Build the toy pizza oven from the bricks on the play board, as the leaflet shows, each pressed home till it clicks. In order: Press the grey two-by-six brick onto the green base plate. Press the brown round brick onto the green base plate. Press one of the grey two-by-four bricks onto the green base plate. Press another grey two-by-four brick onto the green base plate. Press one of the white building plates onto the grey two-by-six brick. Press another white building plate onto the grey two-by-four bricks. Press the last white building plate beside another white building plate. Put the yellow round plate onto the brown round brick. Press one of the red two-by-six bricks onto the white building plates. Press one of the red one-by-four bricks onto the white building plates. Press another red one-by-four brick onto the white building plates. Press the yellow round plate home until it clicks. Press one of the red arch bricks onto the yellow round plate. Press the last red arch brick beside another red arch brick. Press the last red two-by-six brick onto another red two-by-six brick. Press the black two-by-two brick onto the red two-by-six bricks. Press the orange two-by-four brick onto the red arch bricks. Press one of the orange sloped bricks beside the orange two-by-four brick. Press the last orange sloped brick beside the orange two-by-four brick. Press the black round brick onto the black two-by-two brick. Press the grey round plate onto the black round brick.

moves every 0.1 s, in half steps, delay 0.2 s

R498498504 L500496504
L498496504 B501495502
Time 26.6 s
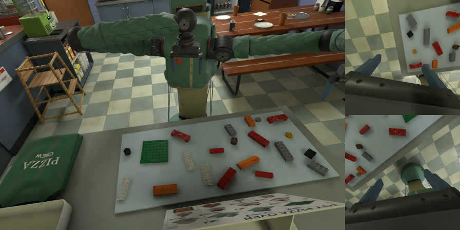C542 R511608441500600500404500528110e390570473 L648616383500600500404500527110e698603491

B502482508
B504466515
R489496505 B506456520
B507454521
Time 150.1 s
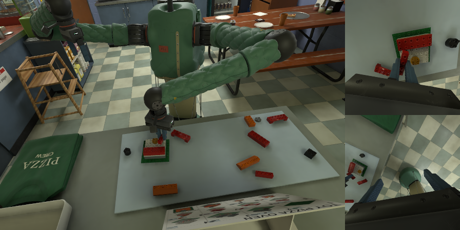C542 R390587455500600500428500569110e308574541 L476657388500600500406500535014e595575424

L443504510500468502500
L458508508500474502500
L477510506500482502500
L489510504500490500500
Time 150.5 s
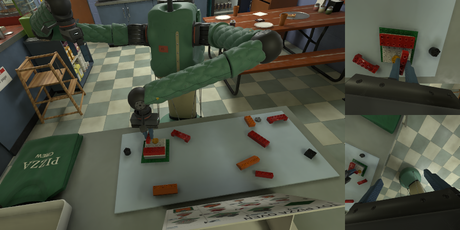C542 R390587455500600500428500569110e308574541 L463658390500600500401500513014e582574421

L498506502500494500500
hold
L500498502
hold
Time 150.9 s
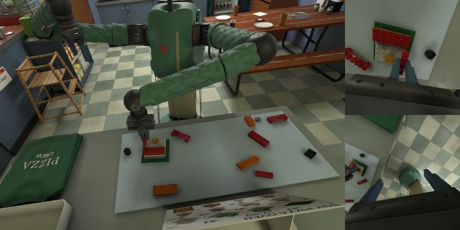C542 R390586455500600500428500569110e308574541 L458660391500600500400500500014e578575420

hold
hold
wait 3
L506496501
hold
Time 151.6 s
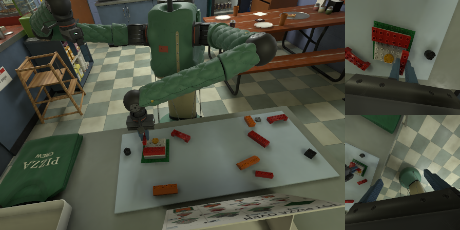C542 R390587455500600500428500569110e308574541 L458661391500600500400500500014e578575420

hold
hold
L502512502
L504526501
L504530499e485520493
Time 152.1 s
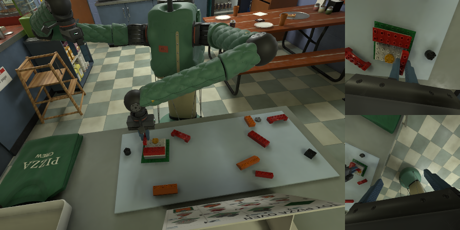C542 R390587455500600500428500569110e308574541 L459660390500600500400500500014e579575420

L502522498
L502514500
L502508500
L502504500
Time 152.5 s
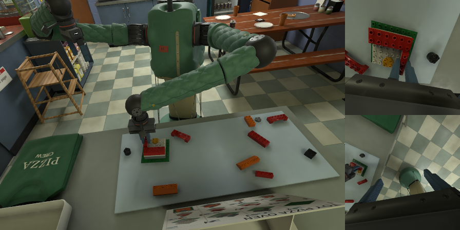C542 R390587455500600500428500569110e308574541 L459666390500600500400500500014e578577419

hold
L504504503
hold
hold
L502502502
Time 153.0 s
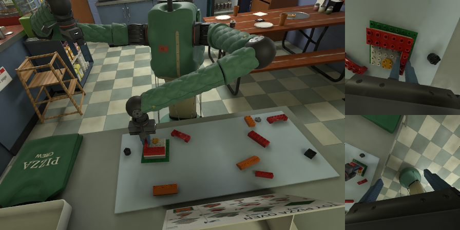C542 R390586456500600500428500569110e308574541 L459667390500600500400500500014e578578419

L500500502
L497500504
hold
L502500502
L504502503
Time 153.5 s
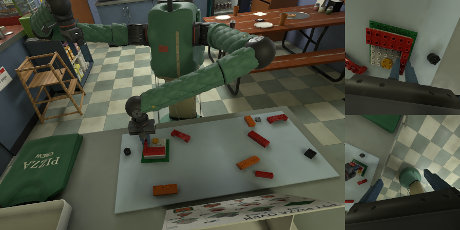C542 R390587455500600500428500569110e308574541 L458667390500600500400500500014e577578419

hold
hold
hold
L504508503
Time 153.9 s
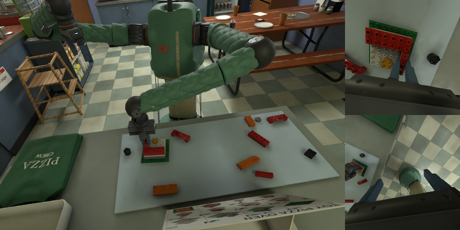C542 R390586456500600500428500569110e308574541 L458667390500600500400500500014e577578419

L504514503
L504518503
L504516503
L504518503
L504516503
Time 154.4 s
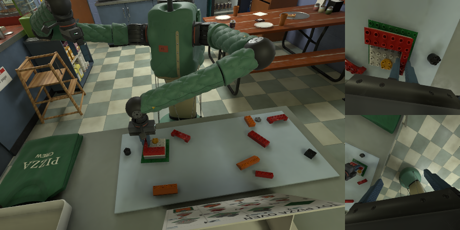C542 R390586456500600500428500569110e308574541 L458668390500600500400500500014e577579419

L504508503
L504500503
L504498503
hold
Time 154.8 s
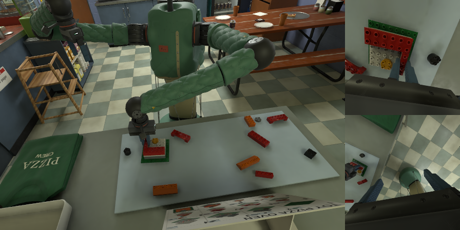C542 R390587455500600500428500569110e308574541 L458668390500600500400500500014e577579419

hold
hold
L504498503500500500511
hold
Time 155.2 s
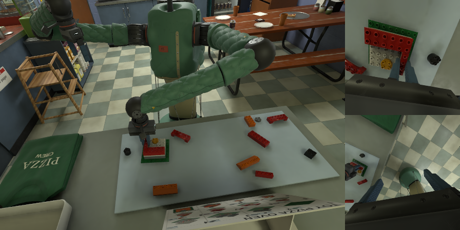C542 R390587455500600500428500569110e308574541 L458668390500600500400500500014e578579419

hold
hold
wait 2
L502476500500496500500
L508456500500492500500e495482503
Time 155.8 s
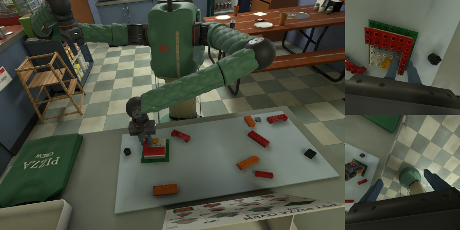C542 R390586455500600500428500569110e308574541 L458668390500600500400500500025e578579419

L530446491500482500500
L556452484500474500500
L583464473500466500500
L598480468500464500509e566498517
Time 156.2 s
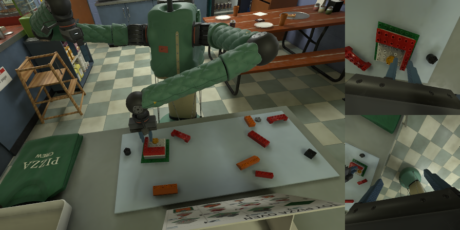C542 R390587456500600500428500569110e308574541 L462661389500600500400500491025e580575420

L604492465500462500500e568500519
L602498465500464500500e565502521
L600502466500464500500e561510520
L604504465500462500500e565512523
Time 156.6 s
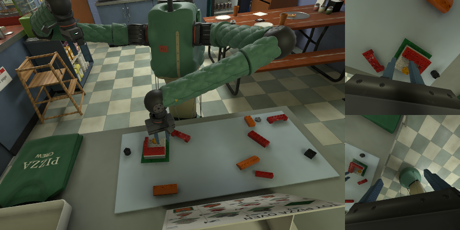C542 R390586455500600500428500569110e308574541 L482657382500600500406500466034e596572425

L604504465500462500500e559514521
L604506465500462500500e559516523
L602506467500464500500e551516522
L604508465500462500500e550514524
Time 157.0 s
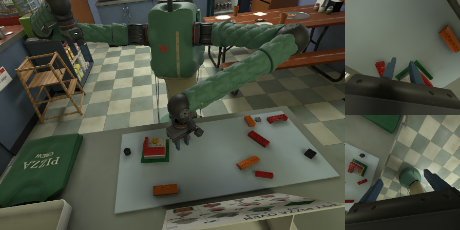C542 R390586456500600500428500569110e308574542 L500658375500600500417500444034e611573431

L602508467500464500500
L604510467500462498500
L602510467500464498500
L602510465500464500500e537514521
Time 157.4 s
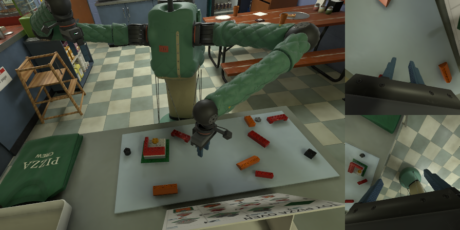C542 R390586455500600500428500569110e308574542 L524661367500600500437500422034e624575437

L602510465498462500500e533512520
L602508465498462500500e529514518
L602512467500464500500e527516517
L600512466500468500500
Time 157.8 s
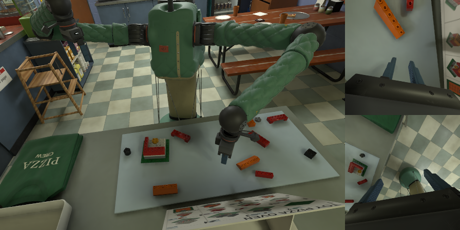C542 R390587455500600500428500569110e308574542 L545663359500600500461500408034e634578443

L602514467500478498500
L598514468
L587512472e511518506
L567510478498500500500e504512501
